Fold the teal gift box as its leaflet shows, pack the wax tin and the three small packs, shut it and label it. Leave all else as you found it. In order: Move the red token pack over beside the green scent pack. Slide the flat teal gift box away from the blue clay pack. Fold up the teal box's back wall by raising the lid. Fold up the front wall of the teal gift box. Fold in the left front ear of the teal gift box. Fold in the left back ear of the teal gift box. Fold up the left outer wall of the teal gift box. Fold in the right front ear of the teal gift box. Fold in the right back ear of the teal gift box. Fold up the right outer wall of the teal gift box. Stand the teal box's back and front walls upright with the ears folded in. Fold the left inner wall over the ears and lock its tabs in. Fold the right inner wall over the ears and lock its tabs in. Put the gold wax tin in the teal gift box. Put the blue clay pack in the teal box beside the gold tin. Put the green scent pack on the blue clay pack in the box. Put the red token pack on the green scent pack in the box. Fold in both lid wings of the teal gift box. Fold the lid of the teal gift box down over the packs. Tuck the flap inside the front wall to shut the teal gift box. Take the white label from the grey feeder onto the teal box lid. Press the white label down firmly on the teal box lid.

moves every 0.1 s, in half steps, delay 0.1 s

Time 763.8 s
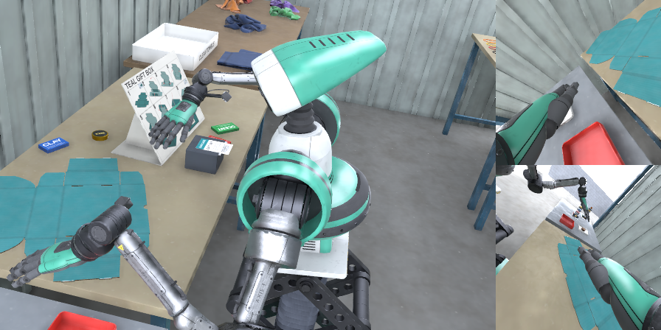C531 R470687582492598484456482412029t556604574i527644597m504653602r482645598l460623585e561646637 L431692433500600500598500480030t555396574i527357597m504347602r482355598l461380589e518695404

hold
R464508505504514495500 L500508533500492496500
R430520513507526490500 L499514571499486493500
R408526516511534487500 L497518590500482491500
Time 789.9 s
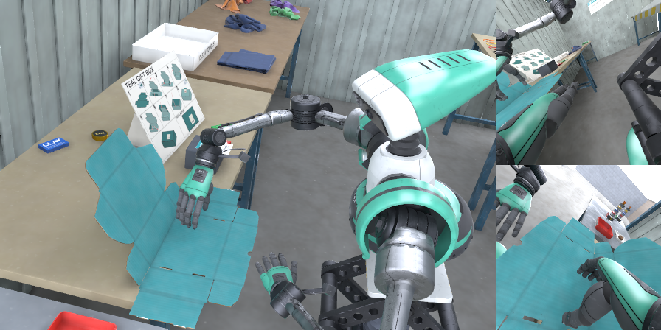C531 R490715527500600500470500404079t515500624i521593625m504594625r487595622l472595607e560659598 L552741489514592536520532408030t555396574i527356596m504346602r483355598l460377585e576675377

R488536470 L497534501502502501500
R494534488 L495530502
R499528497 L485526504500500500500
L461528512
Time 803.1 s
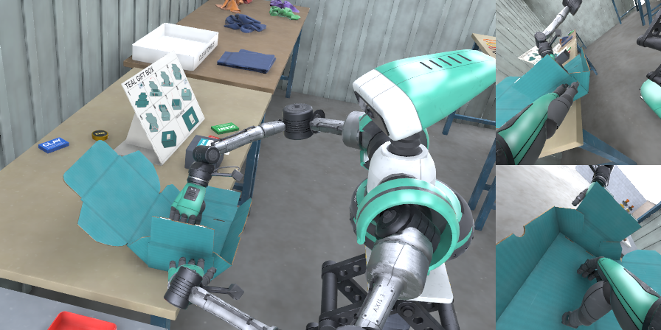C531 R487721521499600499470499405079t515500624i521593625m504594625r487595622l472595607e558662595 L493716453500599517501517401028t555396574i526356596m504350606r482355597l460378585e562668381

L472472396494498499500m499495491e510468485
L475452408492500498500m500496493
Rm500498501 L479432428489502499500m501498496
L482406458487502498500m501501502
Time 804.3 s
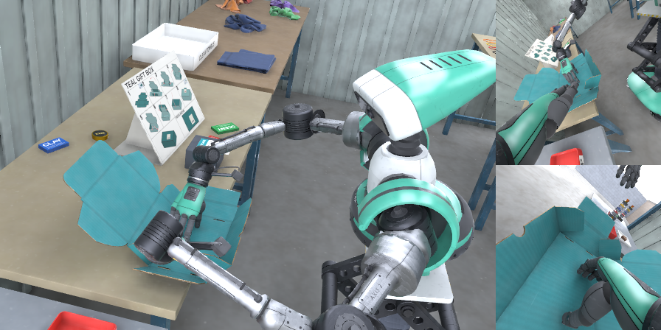C531 R487721521499600499470499405079t515499624i521593625m504594625r487595622l472595607e558662595 L484680430500600500500500400030t555396574i526356597m504347602r482355597l460377585e555658382

Lt507505503i500503504m500501502
Lt522527517i498512512m500510509r501504504l500500501
Lt518556535i496527522m500521516r502513512l503504506
Rt501505501 Lt489582545i495529520m500536519r504528520l507511512
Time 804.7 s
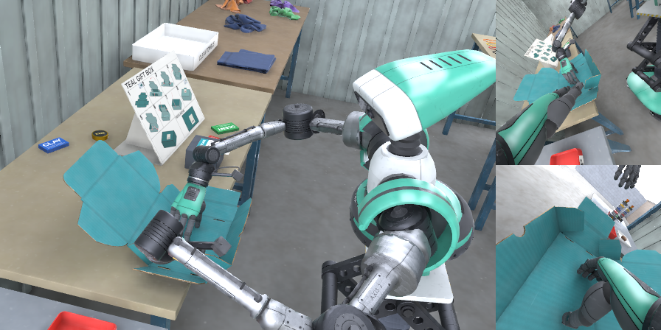C531 R487721521499600499470499405079t515499624i521593625m504594625r487595622l472595607e558662595 L484680430500600500500500400042t575419589i525368609m504357611r483360602l461378586e555658382

Lt443591535i497520513m500532514l509513513
Lt444565516i498514506m500522507r503523512l508513511
Lt464534501i499508503m500512502r502514506l505508506
Lt490514497
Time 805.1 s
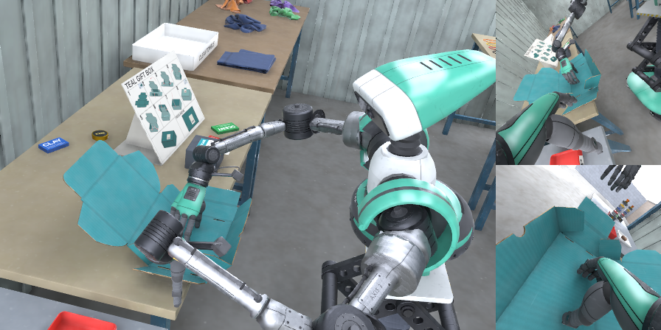C531 R487721521499600499470499405079t515500624i521593625m504594625r487595622l472595607e558662595 L484680430500600500500500400096t524504625i521391623m504389625r487387620l470392600e555658382

Lt494505498i500502501l501502501
Li500501501r500501500
R503516504t501500501i500504500m500501501r500504500l500504498 L497500510t495491501i500511502m500505500r500505500l501503502
R503514504t501497501i500507500m500505501r500506500l500505498 L494496535500502500500t498490501i500510501m500511500r500510500l500505503e487496509
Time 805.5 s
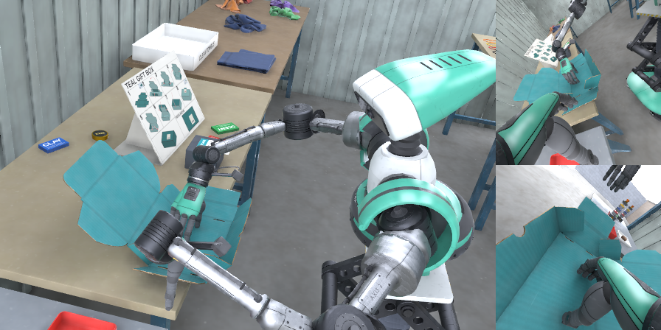C531 R487721521499600499470499405079t515500625i521594625m504594625r487595622l472596607e558662595 L484680430500600500500500400096t516510623i521397625m504394625r488394622l472399604e554658382

R502512505t501496501m500506501 L493494561t499490501m500512500r500511500l500505502e475502519
R502510505t501495500m501508501 L492494572i500503500m500506500r500504500l500504502
R503506504t500495499m501508500 L492496572t500497500m500501500r500503500l500503501
R502504501t500495499m500508500 L493494570502502501500t500499500m500502500r500502500l500502501
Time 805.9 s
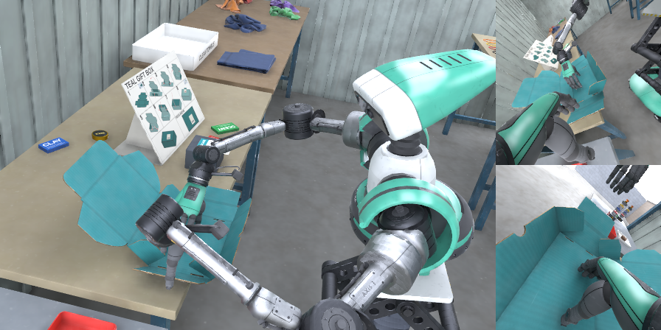C531 R487721522499600499470499405086t516497626i521601625m504596626r487600622l472599605e558662595 L483678441500600500499500400081t515501624i521405625m504405625r488403622l472403606e551659386

R502500501m500507500 L494494568l500501501
R502498501t500496499 L494494568
R501496503t500497499i500499500m500505499 L493494570500502500500
R501492503t500504501i500497501m500499500e499490502 L495492571
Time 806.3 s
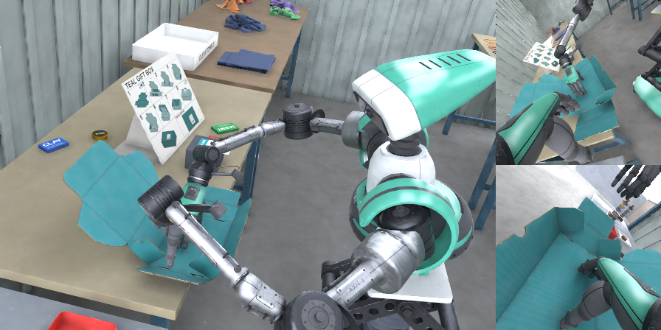C531 R488721521500600499470499405096t515492624i521600625m504604626r487600622l472599605e558661595 L481677457500600500497500400079t515500624i521406625m504406625r488406622l472406607e543661394

R503482504t500510502i500495501m500496499e500484504 L497496572500502500500
R506464510t500501500i500501500m500499500 L502498574
R511442519500502500500i500502500 L507504579
R516418527m499498500 L513508584e479508534
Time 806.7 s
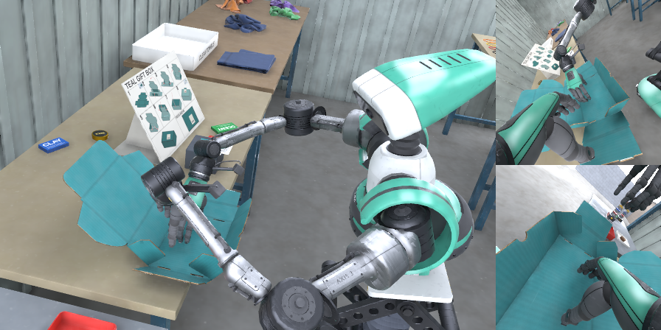C531 R488716523500600499470499405088t515497625i521598626m504603625r487600622l472599605e559659596 L481677470500600500496500400079t515500624i521406625m504406625r488406622l472406608e538661400

R520408536501502498500 L516514587502500501500e479506534
R528418549m500497500 L517526584
R534436563 L515538580
R542460578e558482550 L512552577
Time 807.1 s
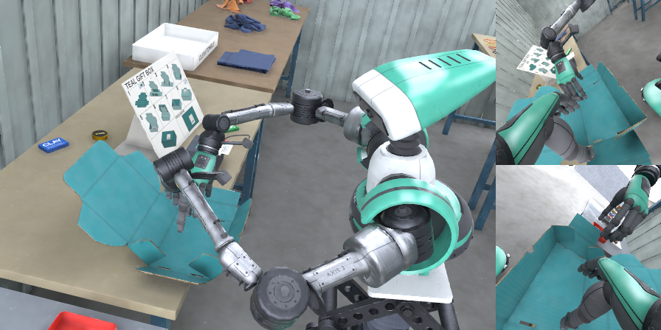C531 R494698533500600500469500405092t515493624i521600626m504600625r487600622l472599605e566651605 L484682490500600500496500400079t515500624i521406625m504406625r488406622l472406608e533664409

R549476588498500499500e568486553 L509562573
R553490594 L508566566
R556500596 L509566560
R558508592 L506558547
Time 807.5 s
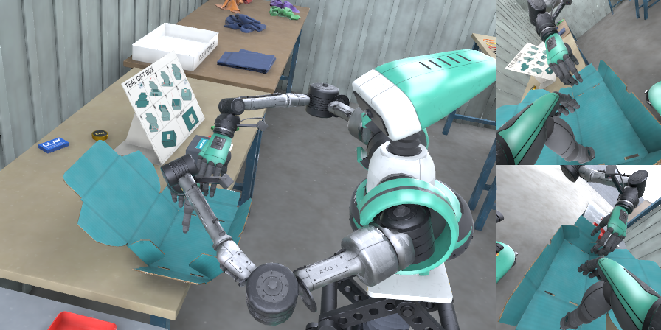C531 R504694552500600499469499405092t515493624i521600626m504600625r487600622l472599605e581650616 L486695504501600500496500400079t515500624i521406625m504406625r488406622l472406608e531670417

R562520588498498499500 L504552533
R565530582496498500500 L501546521
R568538581496498500500 L501542512
R568542579496498500500 L499538506
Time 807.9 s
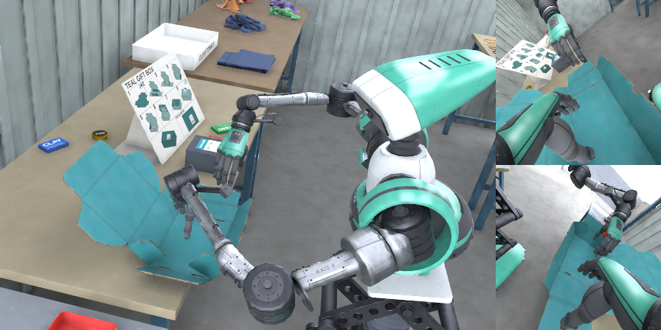C531 R517700569499600497470497405092t515493624i521600626m504600625r487600622l472599605e600650622 L486705509500600501496501400079t515500624i521406625m504406625r488406622l472406608e532674420

R568542579496498500500 L499538506
R569542578496498500500 L499538506
R568542579496498500500 L500538504
R567542577496498500500 L498538504
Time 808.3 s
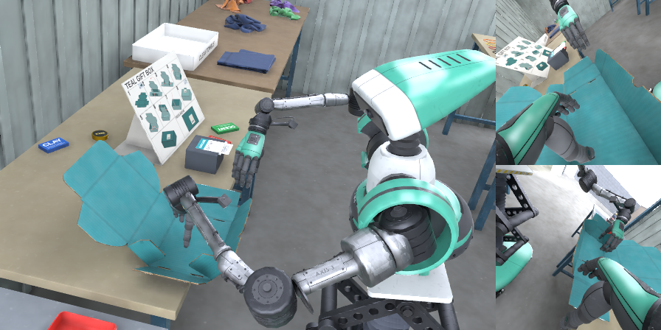C531 R530707583498600494471494404092t515493624i521600626m504600625r487600622l472599605e613649624 L486712510500600501496501400079t515500624i521406625m504406625r488406622l472406608e532676421

R562542565496500500500 L498538504e504508502
R547542536496502500500 L499534502
R533540509495504502500 L500530500
R525540494493504501500 L500530500
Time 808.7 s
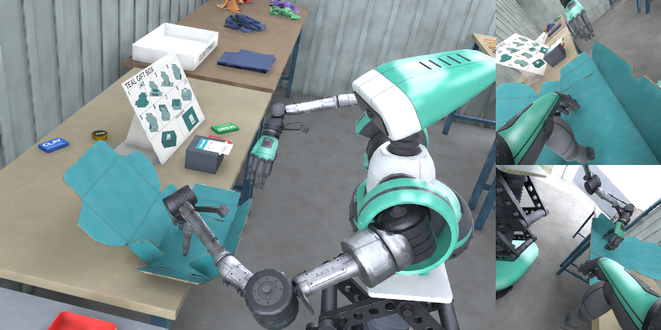C531 R541716593498599490471490405092t515493624i521600626m504600625r487600622l472599605e624646623 L486719511500600501496501400079t515500624i521406625m504406625r488406622l472406608e533678422

R520532492493504501500 L500526500
R510518494 Lm499499501
Lm499498501
R496502498
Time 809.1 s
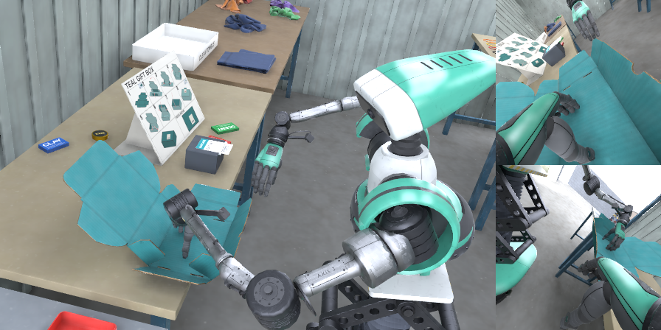C531 R544721592496599487469486406092t515493624i521600626m504600625r487600622l472599605e626645623 L486721511499600501496501400080t515501624i521406625m504408624r488406622l472406608e534679422

Lt500498501
Rt502502501i500502499 Lm499497502
Rt526517502i501507498m500507500r500502499
Rt552545491i503526488m500524496r499512497l498505498 Lm499496502
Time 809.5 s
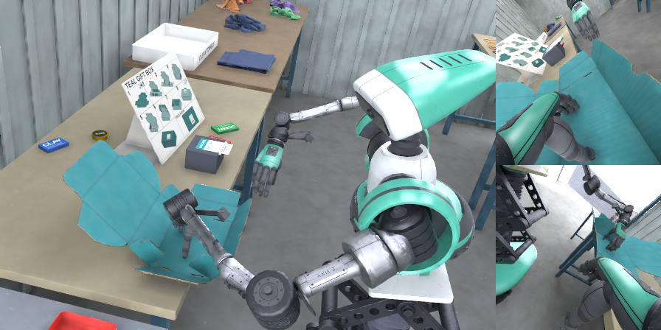C531 R544721592496599487469486406092t517494625i521601625m504600625r487600622l472599605e626645623 L486720511499600501496501400079t515501624i521406625m504408625r488406622l472406608e534679422

Rt556572472i504535479m500540487r498522493l494512492 Lt500498500
Rt527584455i504532476m500538483r496532485l490518486 Lt500497500m499495501
Rt490571457m500525485r496527485l490517486
Rm500512491r498516489l494510490
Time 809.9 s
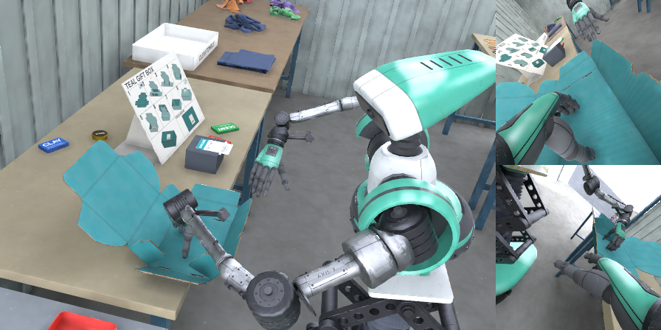C531 R544721592496599487469486406042t574586585i526639601m504645610r484633608l463616593e626645623 L486720511499600502496502400079t515501624i521406626m504408625r488406622l472406608e534679422

Rt484517489i501504496m500508493r499510491l497504495 Lm498495501
Rt492505497m500505495r499507492l499503497 Lm498494501
R500508487499504497500t497502499l499503496
R507526452496512489500
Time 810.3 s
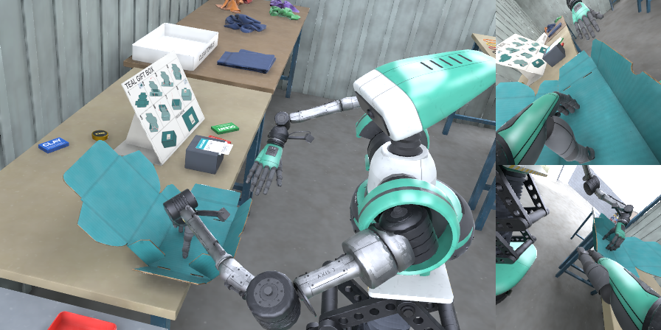C531 R544721592496599487469486406030t556603574i527643597m504653603r482643599l460622587e626645623 L486720511499600502496502400079t515501624i521406625m504407625r488406622l472406608e534679422

R513544422493520483500m500499500
R515550409492522480500 Lm498493501
R504536422494522484500m500499500
R478504454498518490500m500505494
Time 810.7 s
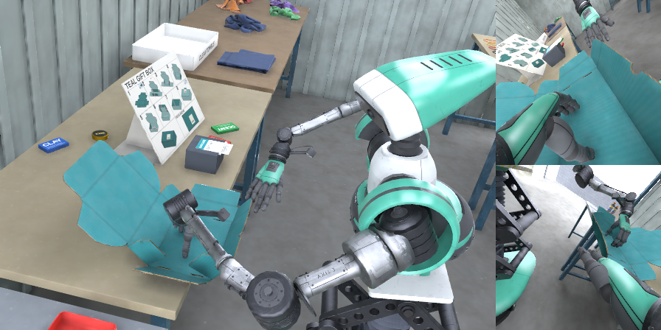C531 R547729576506598482455487412027t556604574i527643597m504648608r482645597l460623585e624647623 L486720511499600502496502400079t515500624i521406625m504407625r488406622l472406608e534679422

R455472483503512495500
R440454500510502498500 Lt501497501m499493501
R437450501518496500500 Lm499492501
R436450498521490501500m500499500
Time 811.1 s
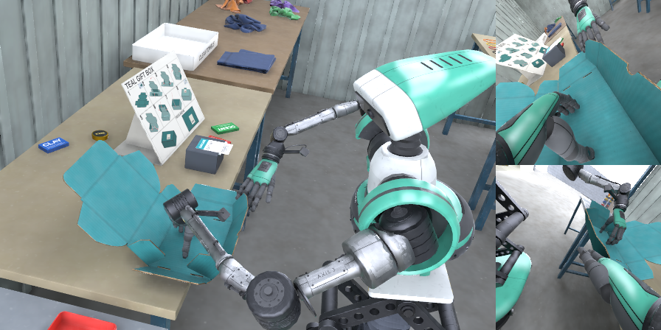C531 R539724573508599486449492414028t556604574i527643597m504651605r482644598l460623585e620649624 L486720511499600502496502400079t515500624i521406625m504407625r488406622l472406608e534679422

R438452490525486503500e445506500
R439458480526480506500e431504496
R440464469527476508500m500505494e424502492 Lm499493500
R448476460523472509500r500502499
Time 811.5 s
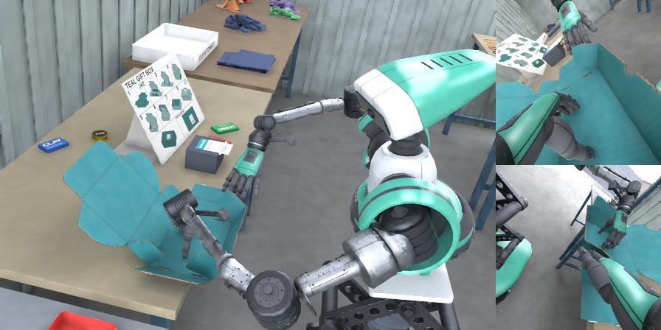C531 R526714570505600507461508408026t556604574i527643597m504647610r482644598l460623585e604651623 L486720511499600501496501400079t515500625i521406626m504406625r488406622l472406608e534679422

R456484457520470510500m500507491 Lt500498500i500501500m499498500
R464488459519468511500 Lt500494500i500503500m500502500
R475490459520468510500i500501498m500504495r500500499 Lt500491500i500504500m500503500
R489490457521470508500i501502498m500499500r500501498 Lt500492501
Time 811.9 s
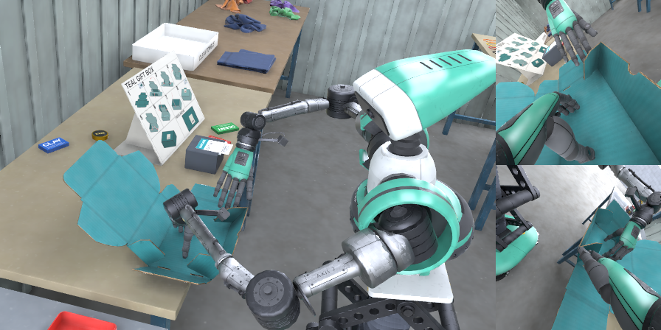C531 R518711562495598521481520404027t556604574i526642599m504651606r483645598l460623585e591652620 L485721511499600501496501400079t515501624i521408625m504406625r488406622l472406608e534679422

R497490461520474505500i501502497 Lt500493501i500501501m500502501
R500494476i501503497m500503496r500501498 Lt500495501
R494498508503500499500i501501498m500506493
R481504558491514496500i501501498 Lm500502500
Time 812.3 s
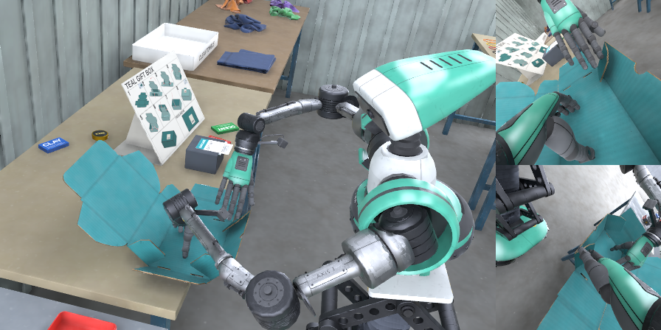C531 R517709558490595529490528404028t556604574i526645596m504649607r483643600l460623585e586652618 L485720511500600501496501400079t515500624i521408626m504406625r488406622l472406608e534679422

R471506597486524493500i502502497 Lt500494500
R469508616481528493500i501500500 Lt500492500i500502499
R470510614481528493500m500499500 Li500502500
R471516611483526494500i499498503 Lt500494501i500501500
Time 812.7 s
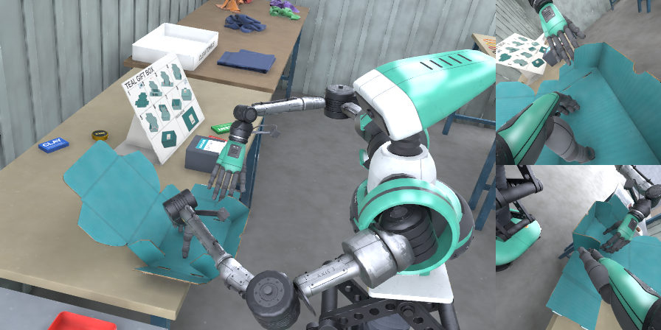C531 R513710576498598520477519405029t556604574i528645595m504651605r483642601l460623585e592652620 L485721511500600501496501400079t515501624i521408626m504406625r488406622l472406608e534679422

R465520601485524495500m500499500e500502500 Lt500495501
R447526583488524497500m500505494 Lt500496501i501500500m500501501
R426528562491522500500 Lt500497501
R407532542493518501500 Li500499500
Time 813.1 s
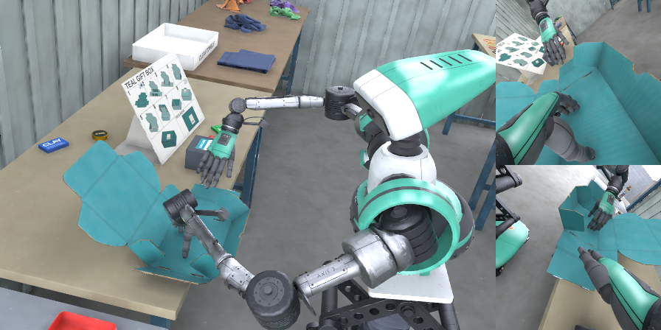C531 R505714594503600509461509409027t556604574i527644597m504648608r483642601l460623585e592653620 L485721511500600501497501400079t515501624i521408626m504406625r488406622l472406608e534679422

R398532529494516504500 Lt500498501
R397534517496516505500m500504495 Lt500497500
R406530497498514504500 Lt500495500i500501500
R426524460499506502500e432510447 Lt500492500i500502500m500501500
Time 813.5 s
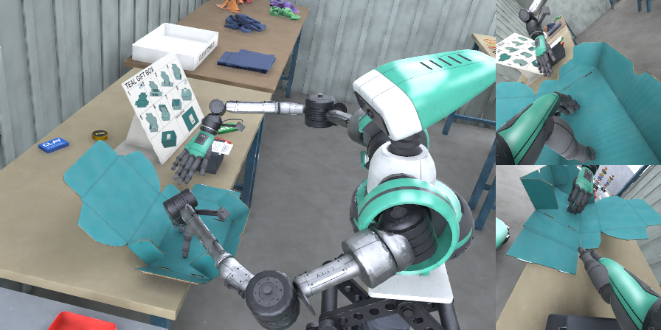C531 R485721600502600503450504414028t556604574i527644597m504650606r483642601l460623585e576658612 L485720511499600501496501400079t515501625i521408626m504407625r488406622l472406608e534679422

R456514435502498501500m500499500e462500468
R495498431504494500500m500503496 Lt500494501i500501500
R527484444505494498500i500501499 Lt500495501i500501500m500501501
R549472457505494498500 Lt500496501
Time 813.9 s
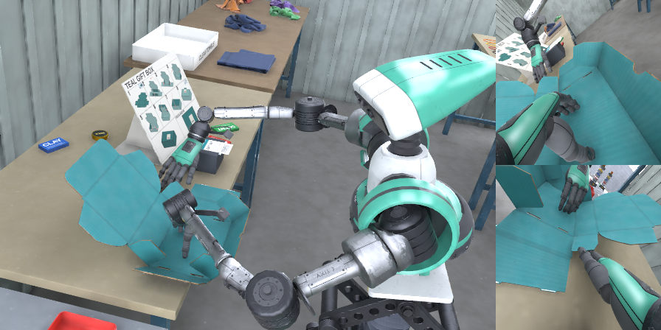C531 R481722587503600505451506413028t556604574i526643597m504649607r483642601l460623585e570658607 L485721511500600501496501400079t515501624i521407626m504407624r488406622l472406608e534679422

R553466459506494496500i501501498 Lt500497500i500499500m500500501
R546464451506496496500i501499500 Li500499500
R532466438506500496500i501500499m500499500 Lt500497500
R527476429504504497500m500503496
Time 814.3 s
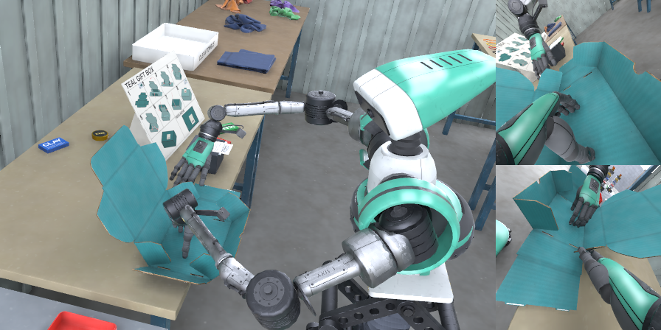C531 R490715578504599510452511413027t556604574i525642598m504650607r483642601l460623585e577655613 L485721511499600501496501400079t515501624i521407626m504407625r488406622l472406608e534679422

R521490424502506496500i502502498e501486503 Lt500498501
R514508425502512496500
R501516425504518495500m501505493
R488518432509526491500i500499501m501506493
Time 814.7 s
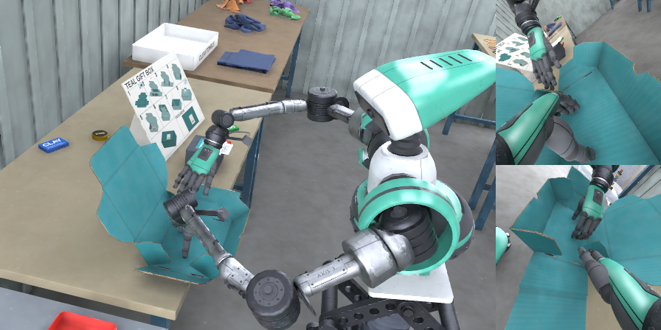C531 R494714565507599512447513416028t556604574i527644596m504649608r483642601l460623585e577653613 L485721511499600501497501400080t515501624i521407626m504407625r488406622l472406608e534679422

R480512448511524492500m501505492
R486506473507516495500m500500499r499503497 Lt500497500
R505500504502504496500m500502497r499503496 Lt500496500i500501500
R532494540495492497500m500501499
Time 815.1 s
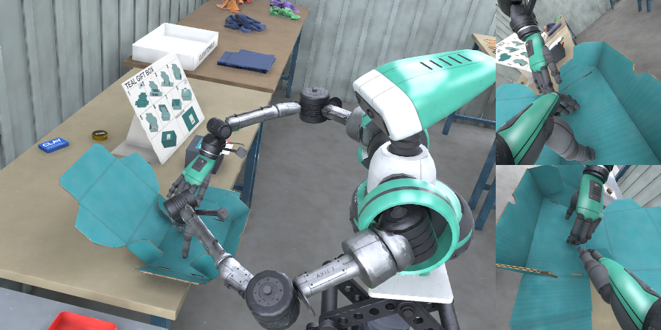C531 R492716557513598516437521425027t556604574i527643597m505650607r482644599l460623585e571653609 L485721511499600501496501400079t516501624i521407626m504406625r488406622l472406608e534679422

R552490567490486497500m500503496
R559492580488484497500m500503496e575494543 Lt500497501
R557496580487484500500m500505494e573494537 Lt500498501i500499500
R551506578485482504500m500503496
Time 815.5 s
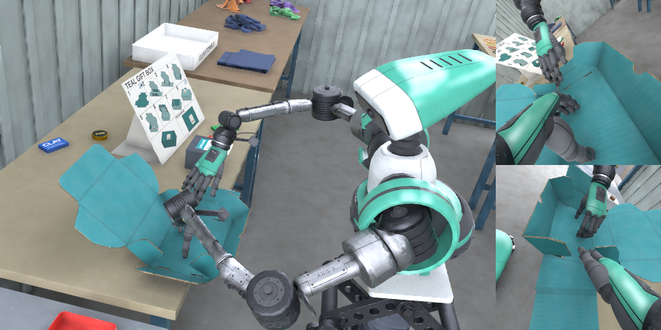C531 R503714571512599510445515418028t556604574i527643597m505651605r482645597l460623585e585652617 L485721511499600501497501400079t515501624i521407625m504407625r488406622l472406608e534679422

R545518577484482510500m500503496
R539524572484480515500m500501498 Lt500496500i500501500
R543530563482480518500m500499500 Lt500494500i500502500m500501500
R554534546481480516500m500499501
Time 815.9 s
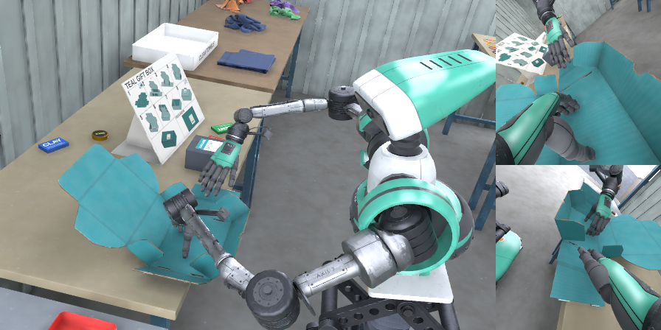C531 R511717583503600501455502411030t556604574i527643597m505654601r482645597l460623585e596653621 L485721511499600501497501400079t515501624i521407625m504407625r488406622l472406608e534679422

R567536528479480512500 Lt500495500
R579536507478480509500 Lt500496501i500501500m500501501
R588536496479480508500 Lm500500501
R592536489479480508500 Lt500497501i500500501
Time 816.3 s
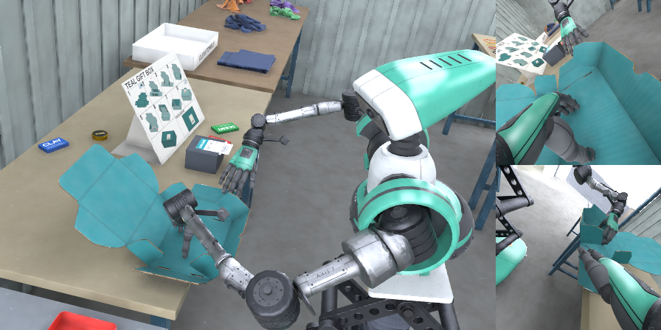C531 R528725587495599484470483406029t556604574i527643597m505653602r482645597l460623585e611653624 L485721511499600501497501400079t515501624i521408625m504407625r488406622l472406608e534679422

R578532491482484505500
R545518495488490501500 Lt500498500i500499500
R514506498496496500500 Lt500496500i500500499
R497502501 Lt500493501i500502500m500501501
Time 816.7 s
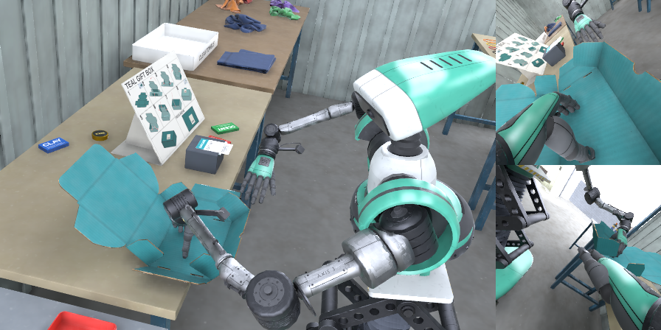C531 R539729585493597475478474406029t556604574i527643597m505653602r482645597l460623585e617651624 L485721511499600501497501400079t515501624i521407626m504406625r488406622l472406608e534679422

Lt500494501
R501518498496500498500 Lt500496500i500501500
R509558491491502500500 Lt500497500i500499500
R510590485484504501500
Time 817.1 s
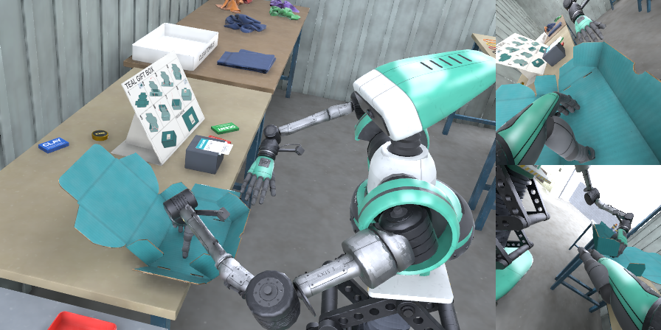C531 R539731585494596473478472406029t556604574i527643597m505653602r482645597l460623585e616652624 L485720511499600501496501400079t515501624i521408626m504406625r488406622l472406608e534679422

R498594481482508505500
R476574480484514506500e460540492 Lt500497501m500500501
R445538480488524506500 Lt500498501
R431496487495526511500
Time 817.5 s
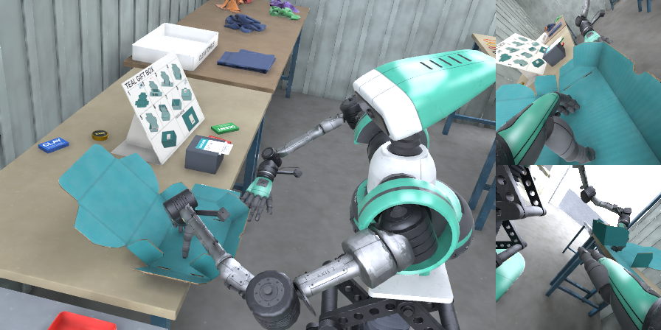C531 R537748580489592463472461412029t556604574i527643597m505653602r482645597l460623585e610659623 L485720511499600501496501400080t515501624i521407626m504407625r488406622l472406608e534679422

R448460497504518520500 Lt500497500
R467438509511510523500 Lt500495500i500501500
R470432508514506518500 Lt500494500i500502500m500501500
R462436502511504505500
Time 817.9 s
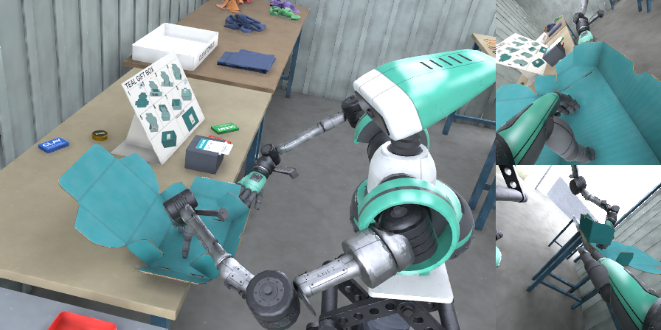C531 R527739580473591468467460415029t556604574i527643597m505653602r482645597l460623585e611658623 L485721511499600501496501400079t515501624i521407626m504407625r488406622l472406608e534679422

R458438491505504489500 Lt500496501i500501500m500500501
R460438477504502478500 Lt500497501i501500500m500500501
R470438461508498470500m498503497
R472442451511494472500 Li500499500
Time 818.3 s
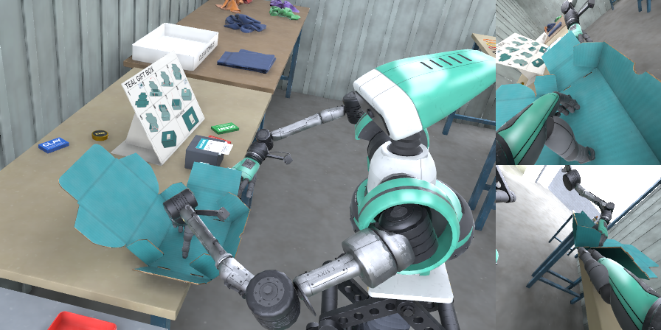C531 R520727578480594473463468413028t556604574i527643597m505650605r482645597l460623585e610655623 L485721511499600501497501400079t515501624i521408626m504407625r488406622l472406608e534679422

R466452450517492479500m498504495 Lt500497500
R466460473517492488500m498503496 Lt500498500
R482468529512496493500m499503496
R500472582509502495500m499505494
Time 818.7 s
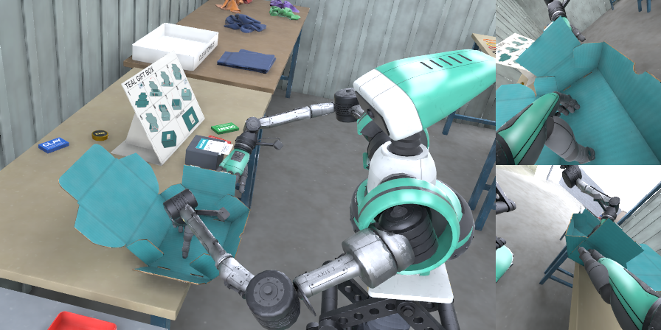C531 R515717573494599484464483408029t556604574i527643597m503652603r482645597l460623585e601654622 L485721511499600501496501400080t515501624i521407626m504407625r488406622l472406608e534679422

R511472607
R511464603505502498500m500503496
R508444586509500495500m501501499
R502420561512498494500m501498502
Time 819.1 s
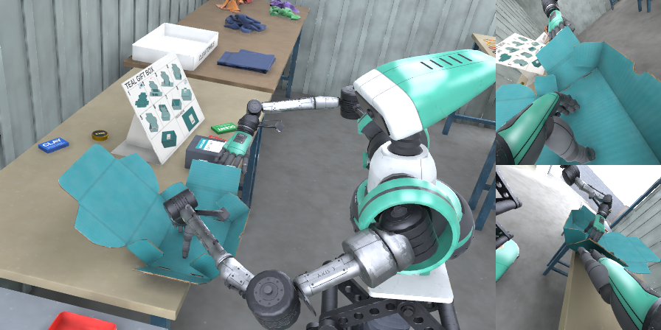C531 R517709594496599489462488408031t556604574i527643597m503656599r482645597l460623585e606651623 L485721511499600501496501400080t515501624i521407626m504407625r488406622l472406608e534679422

R493400532512496494500m501498502
R486390511512496494500m501498502
R480386499512496493500e469476496
R483402498512496494500m500500501
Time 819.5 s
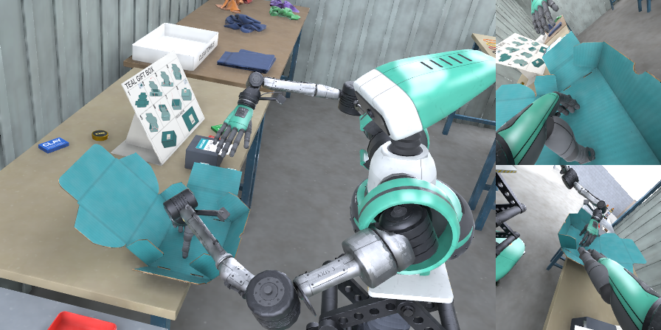C531 R516690598498600496464495407029t556604574i527643597m504654601r482645597l460623585e605649623 L485721511499600501496501400080t515501624i521407626m504407625r488406622l472406608e534679422

R489444499
R496484500
R497502501501500498500
hold
